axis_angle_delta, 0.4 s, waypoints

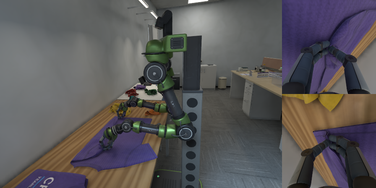R 528 -237 806, 50 -1 -86, -85 21 -49, 0, tips 0 -4 145, 12 8 146, -12 7 146. L 437 254 809, 50 0 -86, 83 27 48, 0, tips 0 5 145, 12 -6 147, -12 -7 147. Base. Camera -55 1064 1411, 25 -93 -27, -97 -24 -6

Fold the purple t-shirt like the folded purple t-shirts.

right position: 0.1 0.0 -0.1; thumb: 0.0 2.2 -1.3; index: 0.0 -1.7 -0.8; middle: 0.0 -1.7 -0.9
left position: 0.1 0.1 -0.1; thumb: 0.0 -2.4 -1.4; index: 0.0 1.8 -0.9; middle: 0.0 2.0 -1.0
base: 0.0 0.0 0.0
